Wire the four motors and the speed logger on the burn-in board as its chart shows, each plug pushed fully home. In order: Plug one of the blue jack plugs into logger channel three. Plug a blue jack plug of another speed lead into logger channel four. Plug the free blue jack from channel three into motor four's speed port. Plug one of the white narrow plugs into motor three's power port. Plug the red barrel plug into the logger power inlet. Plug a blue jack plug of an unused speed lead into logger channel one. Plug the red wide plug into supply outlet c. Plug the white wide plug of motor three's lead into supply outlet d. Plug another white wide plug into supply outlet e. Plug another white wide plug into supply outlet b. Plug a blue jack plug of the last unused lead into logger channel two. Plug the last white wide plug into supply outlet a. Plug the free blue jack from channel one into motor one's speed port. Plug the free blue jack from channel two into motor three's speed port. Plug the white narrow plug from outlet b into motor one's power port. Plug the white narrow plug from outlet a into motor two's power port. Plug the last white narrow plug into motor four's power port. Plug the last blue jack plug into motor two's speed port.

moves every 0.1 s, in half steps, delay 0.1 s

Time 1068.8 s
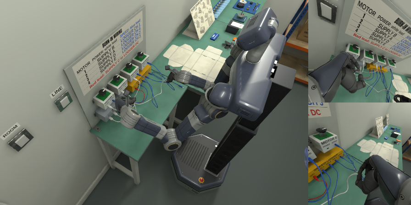C554 R528748476455588514530500595000t518539607i519551608m507545563r490543556l478542551e603751456 L472711409536549579593474473011t517471606i517435608m507456574r490460566l478461560e529739363

R487518486500508500500e493492483
R494518494e500498488
R499514498499502503500e504500491
R500510500e505500493
R502506499500502500500
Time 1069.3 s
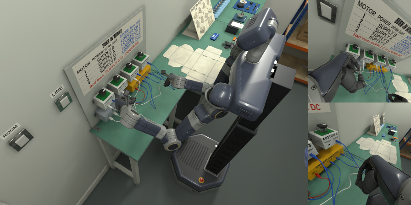C554 R525753472456588517536500593000t518538607i519551608m507545563r490543556l478542551e602750451 L472711410536549579593474473011t517471606i517435608m507456574r490460566l478461560e529739363

R503502501
hold
hold
hold
hold
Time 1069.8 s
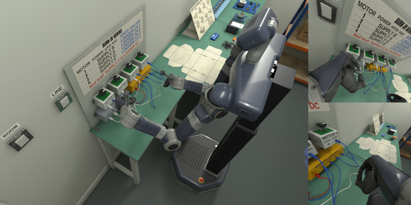C554 R525754472456588517536500593000t517539607i519551608m507545563r490543556l478542551e602750451 L472711409536549579593474473011t517471606i517435608m507456574r490460566l478461560e529739363

hold
hold
hold
R501500509500498500500
R498498520500496500500
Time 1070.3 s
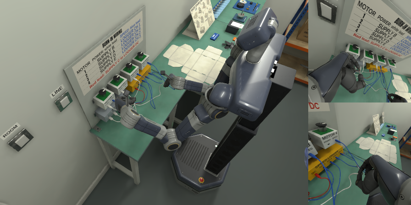C554 R525753472456588517536500593000t517539607i519551608m507545563r490543556l478542551e602750451 L472711409536549579593474473011t517471606i517435608m507456574r490460566l478461560e529739363

R495498531500494500500
R492500537500494500500
R487500545500492500500
R482498548500490500500
R481494546501488502500
